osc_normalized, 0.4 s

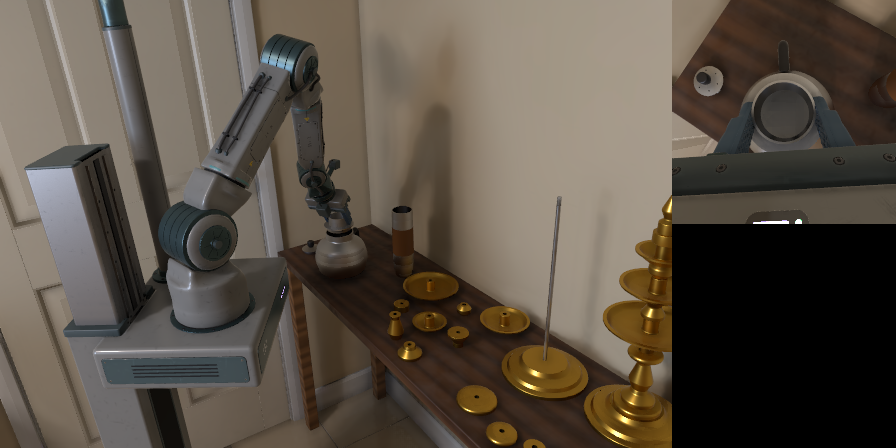R 264 533 170, 20 53 -83, 93 -36 0, 56. Base. Camera 416 -881 776, -10 91 -40, 99 8 -8

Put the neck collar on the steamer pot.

[-0.004, -0.005, -0.055, 0.000, 0.000, 0.000, 0.26, 0.000, 0.000, 0.000]
